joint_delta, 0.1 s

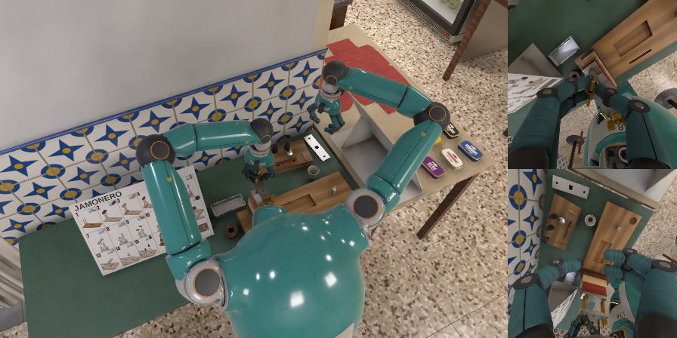R joints 111 91 -83 110 -66 95 19, 390 -327 347, 1 1 -100, -91 -41 -1, 29, tips 0 -23 129, 12 23 131, -12 22 130. L joints 131 33 -92 105 -59 73 -38, 321 -54 294, 1 2 -100, -62 -78 -2, 5, tips 0 12 144, 12 -9 145, -12 -12 146. Torso joints 483. Base. Camera -312 234 1336, 53 -23 -82, -41 -91 -1

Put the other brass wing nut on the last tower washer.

R501501500501500500500499t500500500i500500500m500500500 L493503509505492506457495t500501500i500499500m500499500 B500500500
